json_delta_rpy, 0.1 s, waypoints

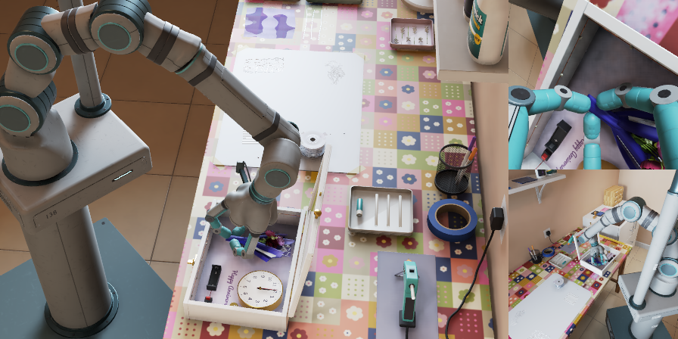R 395 256 25, -30 -27 -91, 69 60 -41, 13, tips 0 -15 158, 15 7 161, -16 7 159. Camera 1428 -436 1520, -56 42 -71, 62 78 -3

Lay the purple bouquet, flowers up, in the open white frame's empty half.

{"arm": {"position": {"x": 0.1, "y": 0.3, "z": -4.6}, "rotation": {"roll": 0.2, "pitch": -0.2, "yaw": 0.0}, "grip": 0.05, "thumb": {"thumb_x": 0.0, "thumb_y": -0.4, "thumb_z": 1.2}, "index": {"index_x": -4.0, "index_y": -0.8, "index_z": -2.9}, "middle": {"middle_x": 2.7, "middle_y": -0.6, "middle_z": -1.5}}}
